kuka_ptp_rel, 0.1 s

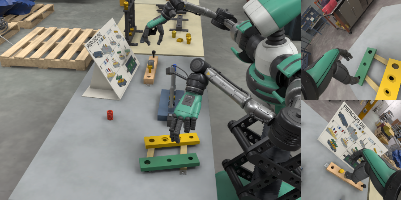R joints 109 88 -72 115 -103 83 -143, 494 -395 210, 0 -1 -100, 98 -19 0, 32, tips 15 23 124, 24 70 125, 6 70 125, -10 40 66, -22 39 60. L joints 100 58 -75 119 58 -114 103, 504 264 142, 0 0 -100, -59 -81 0, 70, tips 15 -4 125, 24 -89 125, 6 -89 125, -10 -40 67, -21 -39 60. Torso joints 175. Base. Camera 733 1114 782, -13 -85 -51, -99 14 0

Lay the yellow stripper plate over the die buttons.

R: PTP_REL {A1 -0.09, A2 -0.08, A3 -0.08, A4 -0.09, A5 -0.07, A6 -0.09, A7 0.00}
R: GRIP(32.3)
L: PTP_REL {A1 3.85, A2 -3.33, A3 -5.84, A4 -2.13, A5 3.05, A6 -0.09, A7 6.54}
